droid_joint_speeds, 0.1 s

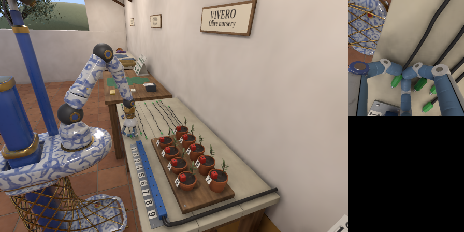R joints -20 32 1 131 -3 17 34, 370 121 -4, -1 -1 -100, 99 -17 -1, 4, tips 0 -16 129, 1 1 129, -11 6 129. Torso joints 522. Base. Camera 143 -928 680, 41 79 -45, 89 -45 3

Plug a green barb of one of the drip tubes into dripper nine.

[0.00, 0.00, 0.00, 0.00, 0.00, 0.00, 0.00, 1.00, 0.000, 0.000, 0.000, 0.000, 0.000, 0.000, 0.000, 0.000, 0.000, 0.000, 0.000, 0.000, 0.00]
